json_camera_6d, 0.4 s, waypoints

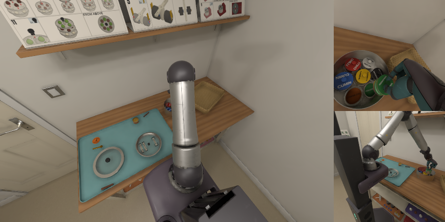R 123 -81 975, 0 64 77, 24 -74 62, 2, tips 15 35 124, 16 59 125, 7 45 63, -10 43 56, -22 41 51. Base. Camera 1706, 0 -64 -77
{"arm": {"position": [0.123, -0.081, 0.975], "rotation": [-0.970, -0.189, 0.154, 0.244, -0.743, 0.624], "gripper": 0.002, "thumb": [0.015, 0.035, 0.124], "index": [0.016, 0.059, 0.125], "middle": [0.007, 0.045, 0.063], "ring": [-0.010, 0.043, 0.056], "little": [-0.022, 0.041, 0.051]}, "base": [0.000, 0.000, 0.000]}

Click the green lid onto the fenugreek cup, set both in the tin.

{"arm": {"position": [0.122, -0.063, 0.996], "rotation": [-0.970, -0.189, 0.155, 0.244, -0.743, 0.624], "gripper": 0.000, "thumb": [0.016, 0.045, 0.121], "index": [0.018, 0.049, 0.122], "middle": [0.007, 0.045, 0.063], "ring": [-0.010, 0.043, 0.056], "little": [-0.021, 0.042, 0.052]}, "base": [0.000, 0.000, 0.000]}
